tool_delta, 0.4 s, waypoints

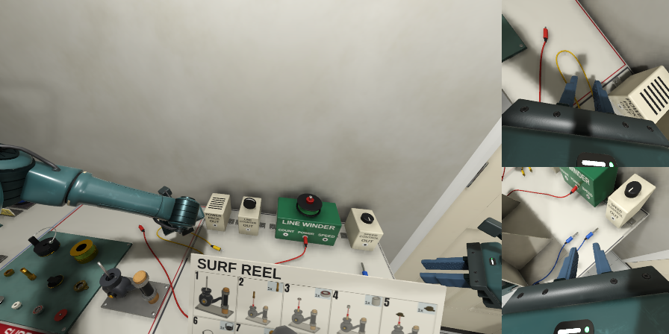R 399 434 223, -49 76 42, 65 0 76, 28. L -226 503 416, -34 78 52, 83 0 55, 30. Base. Camera 591, 0 56 83, 100 0 0

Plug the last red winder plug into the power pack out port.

R500500500 L575382573518503479500 B500500500
